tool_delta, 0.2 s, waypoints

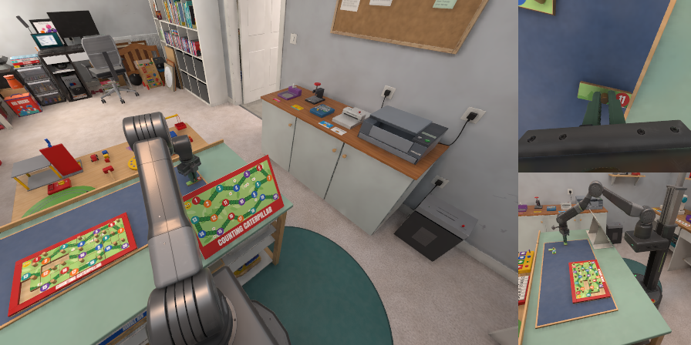R -347 751 747, 0 100 0, 53 0 85, 10. Base. Head -38 44. Camera 1544, 0 69 73, 100 0 0

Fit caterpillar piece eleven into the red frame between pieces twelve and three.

R501499481500500500490 B500500500 E501500
